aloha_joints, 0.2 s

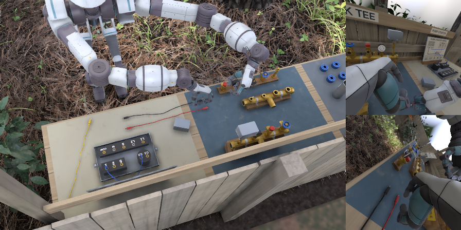R joints 125 -17 -91 60 71 -47 -16, 767 497 52, 46 0 -89, 0 100 0, 12, tips 24 35 133, 26 81 135, 9 55 93. L joints 111 71 -56 59 124 -79 -7, 778 626 200, -9 -66 -74, -99 14 0, 12, tips 24 -35 133, 26 -81 135, 9 -54 93. Torso joints 273. Base. Camera 1549 -33 1701, -41 18 -89, 29 96 6
[1.941, 1.243, -0.976, 1.028, 2.156, -1.386, -0.128, 0.10, 0.024, -0.035, 0.133, 0.026, -0.081, 0.135, 0.009, -0.054, 0.093, 2.182, -0.290, -1.589, 1.051, 1.247, -0.817, -0.271, 0.10, 0.024, 0.035, 0.133, 0.026, 0.081, 0.135, 0.009, 0.055, 0.093, 0.273, 0.000, 0.000, 0.000]

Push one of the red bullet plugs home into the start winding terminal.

[1.941, 1.243, -0.976, 1.029, 2.155, -1.385, -0.128, 0.11, 0.024, -0.035, 0.133, 0.026, -0.081, 0.135, 0.009, -0.054, 0.092, 2.178, -0.289, -1.591, 1.053, 1.242, -0.814, -0.267, 0.11, 0.024, 0.035, 0.133, 0.026, 0.081, 0.135, 0.009, 0.055, 0.092, 0.273, 0.000, 0.000, 0.000]
